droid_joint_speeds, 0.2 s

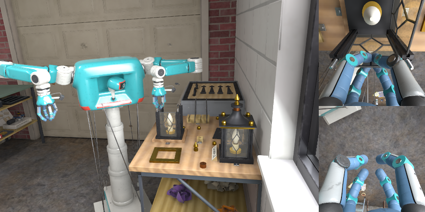R joints 70 100 -65 132 -78 82 -64, 317 -377 226, 0 0 -100, 40 -92 0, 22, tips 0 -18 123, 18 0 124, 0 18 124, -17 0 123. L joints 69 68 -62 133 -88 90 93, 327 232 187, -1 -1 -100, 97 22 -1, 1, tips 0 7 123, 7 0 122, 0 -8 123, -8 0 122. Torso joints 526. Base. Camera 1685 -244 645, -90 32 -30, 35 94 -6

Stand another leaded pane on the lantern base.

[0.00, 0.00, 0.00, 0.00, 0.00, 0.00, 0.00, 0.82, 0.000, 0.000, 0.000, 0.000, 0.000, 0.000, 0.000, 0.000, 0.000, 0.000, 0.000, 0.000, -0.14, -0.07, -0.10, -0.03, -0.22, -0.08, -0.01, 1.00, 0.000, 0.000, 0.000, 0.000, 0.000, 0.000, 0.000, 0.000, 0.000, 0.000, 0.000, 0.000, 0.000, 0.000, 0.000, 0.00]
